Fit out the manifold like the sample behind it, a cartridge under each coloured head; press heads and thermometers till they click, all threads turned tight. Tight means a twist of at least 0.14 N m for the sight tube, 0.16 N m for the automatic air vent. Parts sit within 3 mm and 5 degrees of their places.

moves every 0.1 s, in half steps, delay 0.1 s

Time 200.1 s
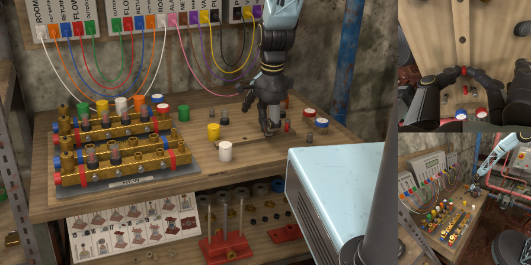C528 R543649524498600505480494598007t500482675i530613666m500512678r470614665e554484456

R486478492r500492505
R461452478i500494504r500492505
R434428465i500493504r500492505
R406422450r500492504
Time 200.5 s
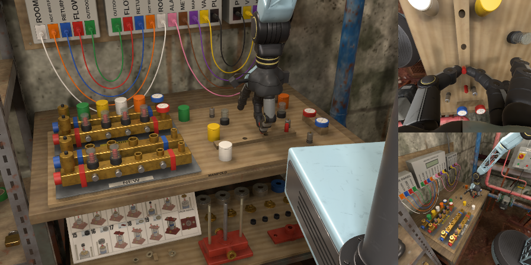C528 R537642521498600506480494598007t500482675i530606671m500512678r470605671e552480453

R387432442i500497501r500491504e431456425
R379460437i500498501r500493503
R374482437i500497501
R377496436
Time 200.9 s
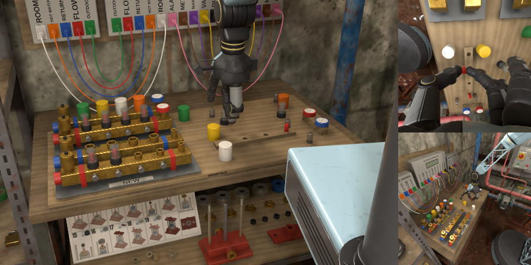C528 R513630508498600506480494598007t500482675i530600674m500512678r470596675e539470437

R375498435
R375500435i500496501
R376500438
R379502437
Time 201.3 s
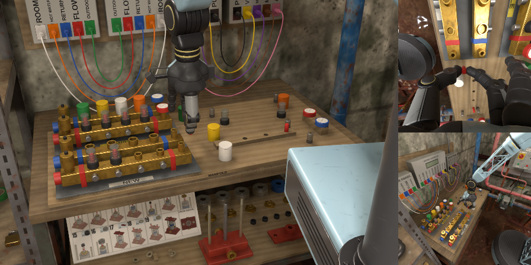C528 R489629496498600505480494598007t500482675i530597675m500512678r470595676e524471426

R382500438
R400500448
R423500461
R454508475
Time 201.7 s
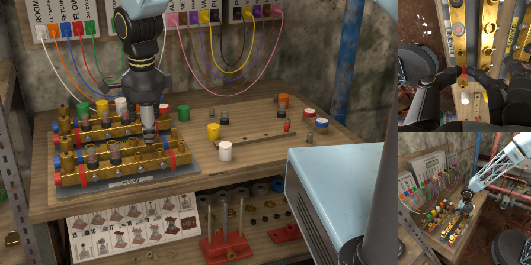C528 R462630482499600505480494598006t500482675i530594676m500512678r470595676e511474416

R477512489
R493510497
hold
R502500501
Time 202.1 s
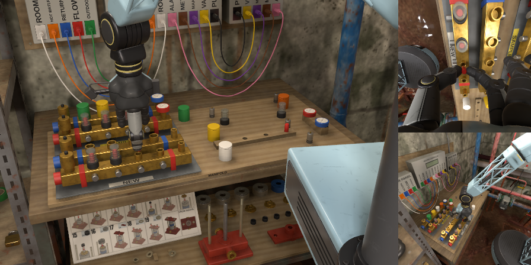C528 R457631479499600505480495598006t500482675i530594676m500512678r470595676e507477414

hold
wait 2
R498500499
R494502498
R491504494
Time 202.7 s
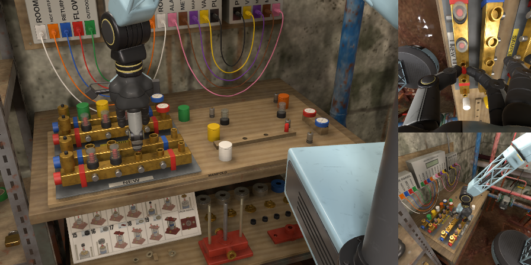C528 R457632479498600505480494598006t500482675i530594676m500512678r470595676e507477414

R493504495
R496506499
R498508499
R500510500
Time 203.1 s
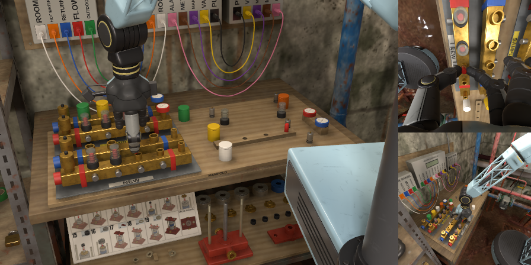C528 R455633478498600505480494598006t500482675i530594676m500512678r470595676e506478414

R500510500
R500498500
R501498498
hold
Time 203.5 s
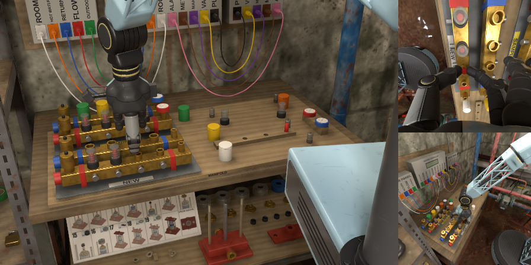C528 R455633479498600505480494598006t500483675i530594676m500512677r470595676e506478414

hold
R502500501
hold
hold
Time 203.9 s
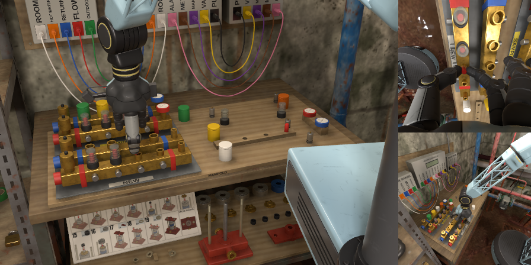C528 R455633478498600505480494598006t500483675i530594676m500512677r470595676e506478414

R500496500
R500494500
R500494500
hold
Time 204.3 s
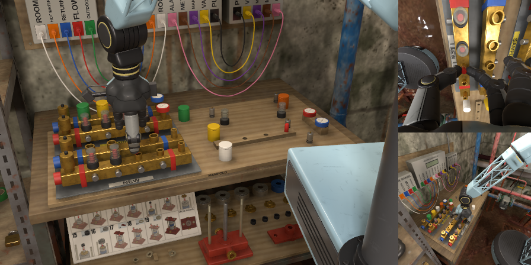C528 R455633478498600505480494598006t500482675i530594676m500512677r470595676e506478414

hold
hold
hold
R504498500498500506500
R508498501495500513500
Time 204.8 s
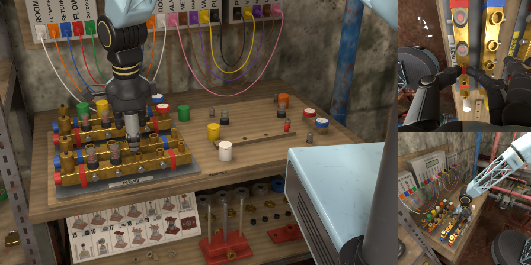C528 R455632478498600505480495598006t500482675i530594676m500512677r470595676e506478414

R513498505494500519500
R511500504493500523500
R510500502494500521500
R509498504495500517500
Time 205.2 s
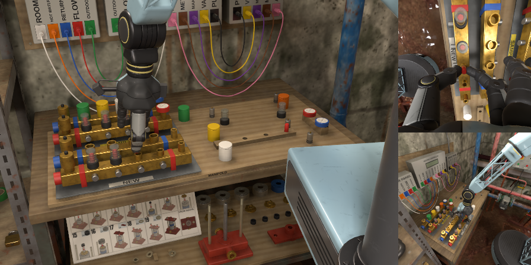C528 R457632479484599501481496598006t500482675i530594676m500512677r470595676e516475423

R506498502497500512500
hold
hold
hold
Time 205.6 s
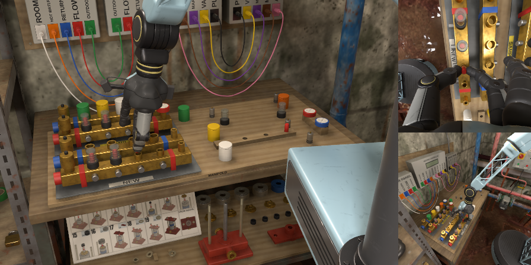C528 R458632479477597499481496598006t500482675i530594676m500512677r470595676e523473429

hold
hold
R498502499
R496504499
R498508499
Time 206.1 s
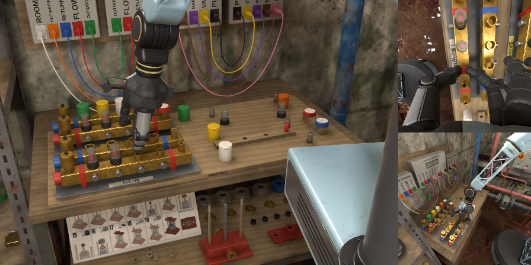C528 R457632479477597499481496598006t500482675i530594676m500512677r470595676e523473429

R500508500
R500508500
R501510498
R500500500
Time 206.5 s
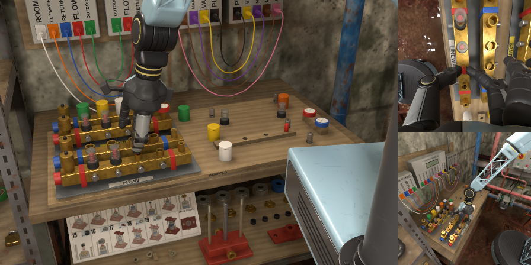C528 R457634479477597499481496598006t500483675i530594676m500512677r470595676e523474429

hold
hold
hold
hold
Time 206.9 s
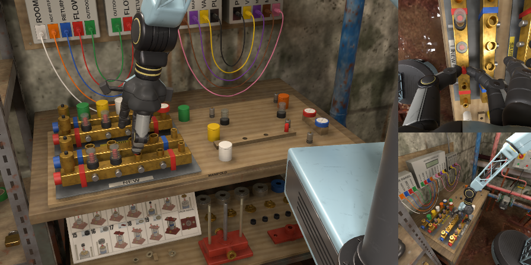C528 R457633479477597499481496598006t500483675i530594676m500512677r470595676e523474429

hold
hold
R503498499
R503496499
R503496499
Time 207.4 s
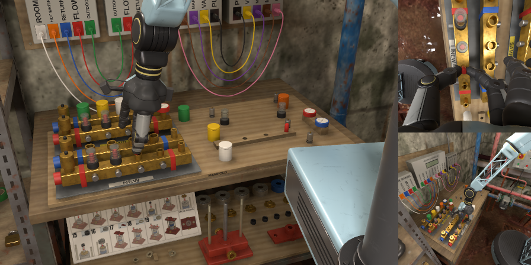C528 R457633479477597499481496598006t500483675i530594676m500512677r470595676e523474429

R504498500
hold
R502502501
R500504500
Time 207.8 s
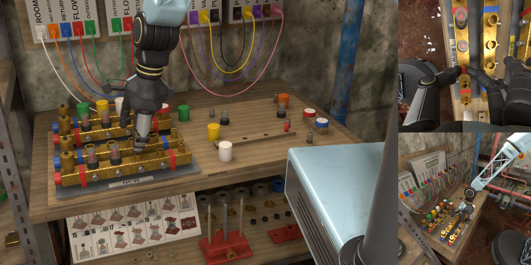C528 R458633479477597499481496598006t500483675i530594676m500512677r470595676e523474429

R500508500
R500510500
R500510500
R500510500
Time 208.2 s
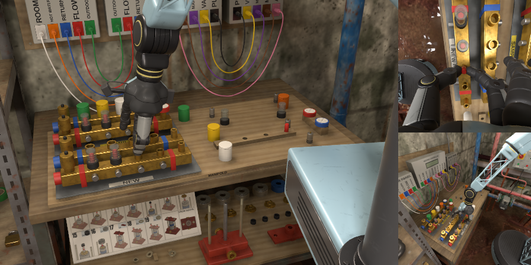C528 R458635479477597499481496598006t500483675i530594676m500512677r470595676e523475430

R500510500
R500508500
hold
hold
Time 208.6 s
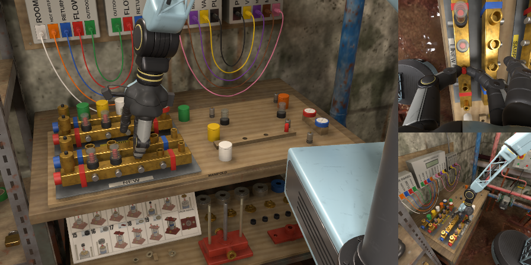C528 R458637479478597499481496598006t500483675i530594676m500512677r470595676e522476431

R501498498m500488496
Rt500504498m500495498
R500498500t500499500m500499500
Rm500500499
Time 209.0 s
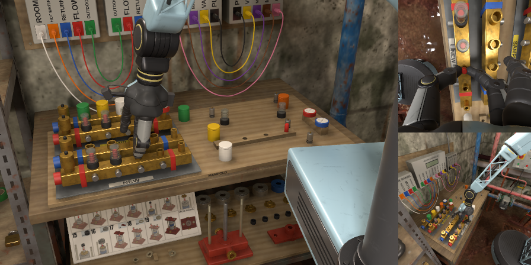C528 R458637479477597499481496598007t500483675i530594676m500513678r470595676e522476431

R500498500t500499500m500500499
R500496500t500499500m500501499
R502488501t500498500i500502499m500502500r500502499
R502478501t500494500i500507497m500507500r500507497
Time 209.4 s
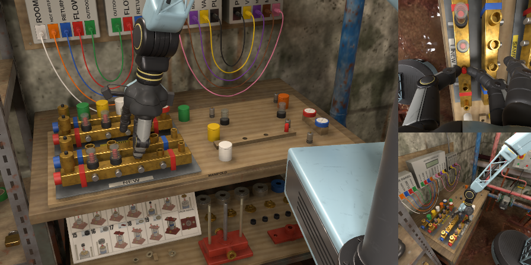C528 R457636479477597499481496598011t500481676i530594676m500515677r470595676e522476431

R505474504t500490500i500515492m500510500r500518490
R509476510501496498500t500488500i500521488m500512500r500520488
R525486529503486497500t500488500i500519488m500512500r500519487
R541494549506478496500t500490500i500515489m500511501r500514490
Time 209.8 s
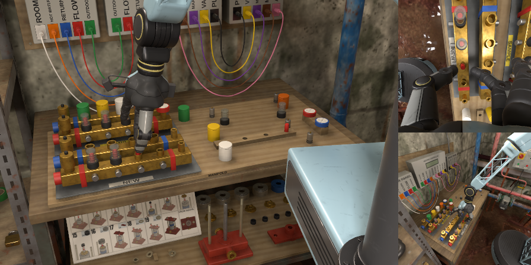C528 R459631481478598500478496597031t500471676i530611667m500525677r470612666e524473429

R562500572506468496500t500494500i500509493r500508494
R575500588509460495500i500506495r500505496
R581500599509456493500
R585500600509454493500
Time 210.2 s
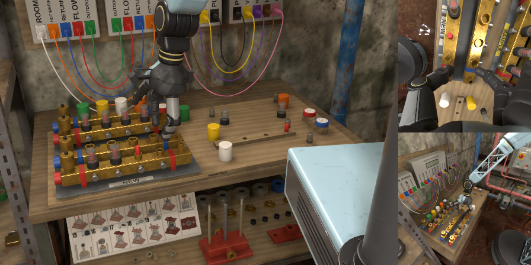C528 R471631495481598500457492590047t500464676i530623658m500534678r470623658e532474437

R584500602507454492500i500501499r500501499
R586498603507454492500
R584500602507454492500
R585500600507454492500
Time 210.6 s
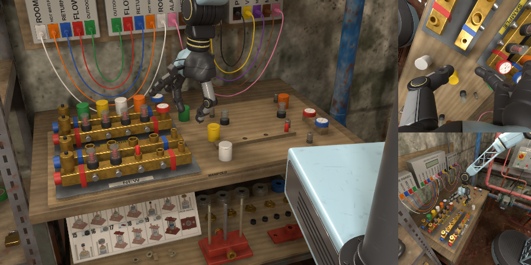C528 R491631520487599500425490565047t500463676i530624657m500534678r470624657e544480449

R583500600506456491500
R578500596506458491500
R565504580505464493500
R550510559502472494500
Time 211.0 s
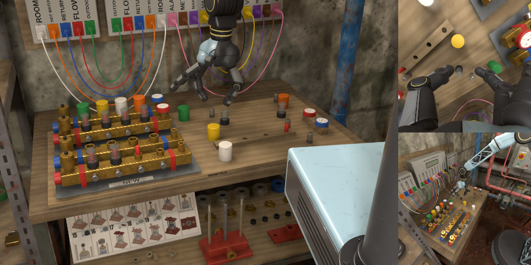C528 R509631541493600501407493536047t500463676i530624657m500534678r470624657e555489460

R529518535501484496500
R513520516503492499500
R505514504
hold
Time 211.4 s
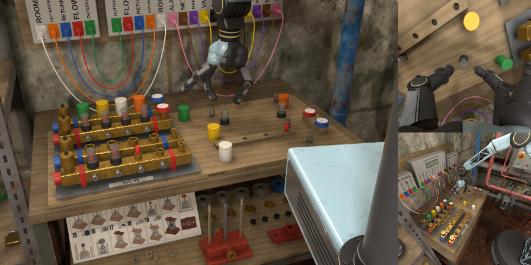C528 R514635548494600501403494525047t500463676i530624657m500534678r470624657e559495465

hold
hold
R500506500t500503500m500496500
R499516502t500505500m500494500
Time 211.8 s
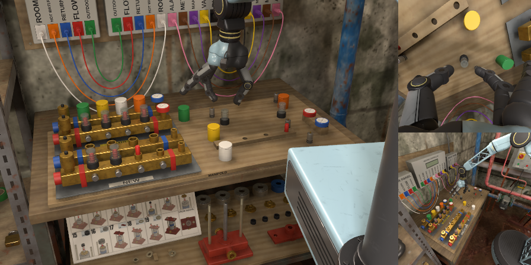C528 R515635548494600501403494525047t500463676i530624657m500534678r470624657e559495465

R499528504
R499536502t500505500m500494500
R500536500t500505500m500494500
R500528500t500505500m500494500
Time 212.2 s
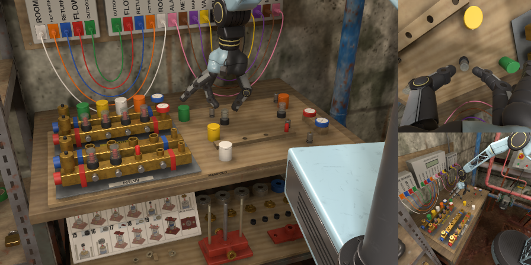C528 R514642549495600501403495525035t500469676i530624657m500527678r470624657e559499467

R500520500t500505500m500494500
R500514500t500505500m500494500
Rt500505500m500494500
Rt500505500m500494500
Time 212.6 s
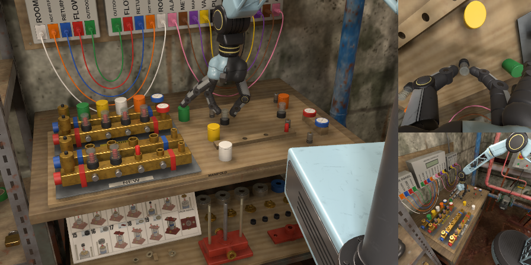C528 R514645549495600501403494525024t500474676i530624657m500521678r470624657e558502468

Rt500501500m500499499
Rt500507497i500497503m500487494r500498502
Rt500515494i500494505m500474488r500494505
Rt500522491i500493506m500466483r500493506
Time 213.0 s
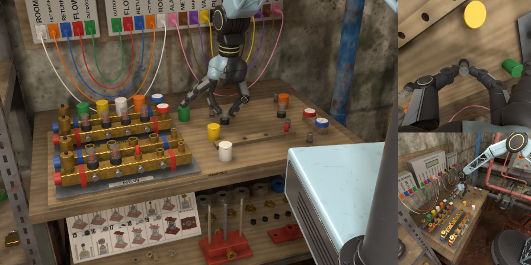C528 R514646549494600501403494525019t500476676i530624657m500518678r470624657e558502468

Ri500492506r500492506
Rt500522491i500492506r500492506
Ri500492506r500492506
Ri500492505r500492505
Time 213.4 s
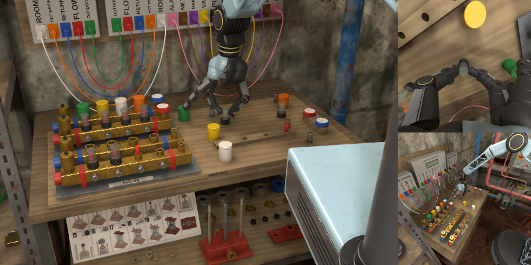C528 R514645549494600501403494525016t500477675i530614665m500516677r470614665e558502468

Ri500508494r500508494
Ri500512491r500512491
Ri500512491r500512491
Ri500509492r500509492
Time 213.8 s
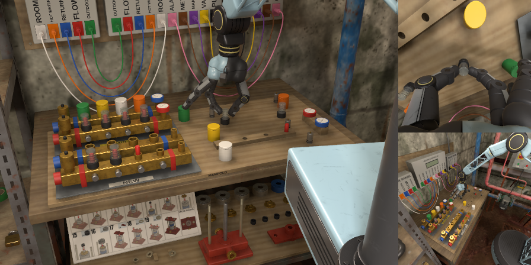C528 R514645549494600501403494525016t500477675i530620661m500516677r470620661e558502468

hold
hold
hold
hold
hold
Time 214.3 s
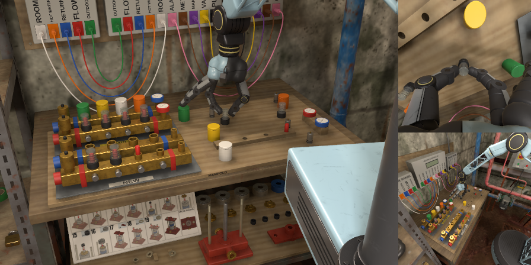C528 R514645549494600501403494525016t500477675i530626655m500516677r470626655e558502468

hold
R498492495500496500500
R494480489500488500500
R480454475500468500500
R463430457498446499500e500446472
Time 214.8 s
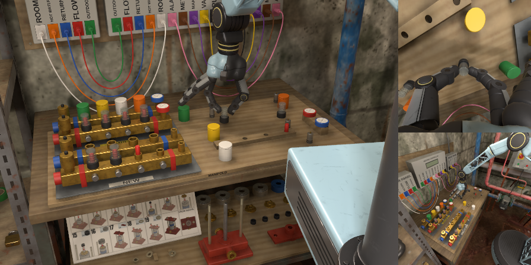C528 R513642547494600501402494518016t500477675i530626655m500516677r470626655e558501468

R448414436501424498500e503434465
R435412420501406498500e510436463
R430430416498398499500e509452471
R427452413496394499500
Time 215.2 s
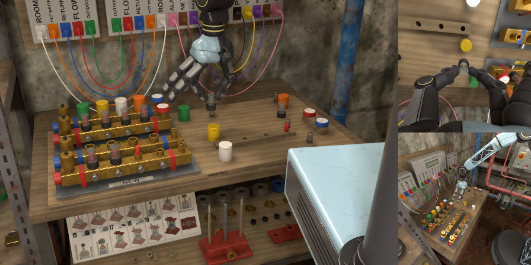C528 R501624533495600499410495458016t500477675i530626655m500516677r470626655e560487460

R425478412498392499500
R427494413498394499500
R430500412498394499500
R428502411498394499500
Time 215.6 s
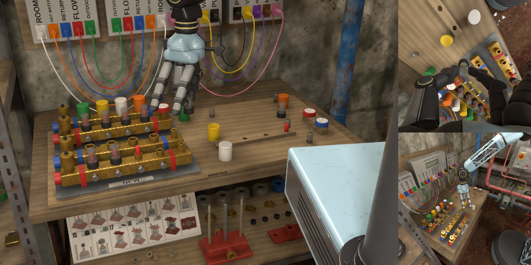C528 R485620513499600496469495405016t500477675i530626655m500516677r470626655e559483457

R425500412498394499500
R425500412497396501500
R429500414497398501500
R434500418498402499500
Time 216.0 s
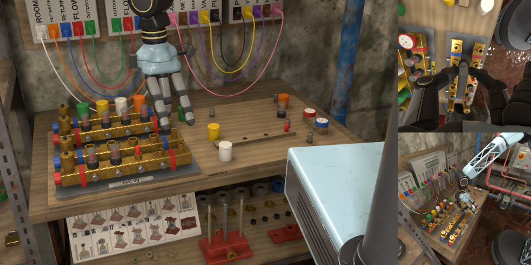C528 R469620494502600495547495412016t500477675i530626655m500516677r470626655e555484457

R444500430498416499500
R455502446499436502500
R476508467499462502500
R490512483500482500500
